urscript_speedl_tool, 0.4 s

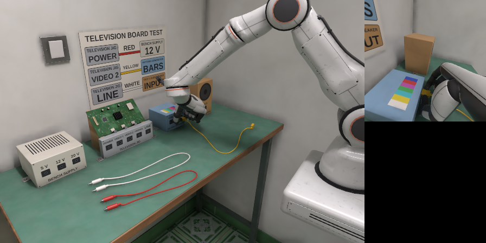R 1 478 1062, -27 90 35, 75 -4 66, 4, tips 23 49 154, 26 83 156, 9 64 89, -15 61 79, -31 60 72. Base. Camera 508, 0 41 91, 100 0 0

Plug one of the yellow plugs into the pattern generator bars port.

speedl(in_tool([-0.012, 0.001, -0.005, 0.00, 0.00, 0.00]), a=5)
rq_move(255)
set_thumb([0.000, 0.000, 0.000])
set_index([0.000, 0.000, 0.000])
set_middle([0.000, 0.000, 0.000])
set_ring([0.000, 0.000, 0.000])
set_little([0.000, 0.000, 0.000])
set_base([0.000, 0.000, 0.000])
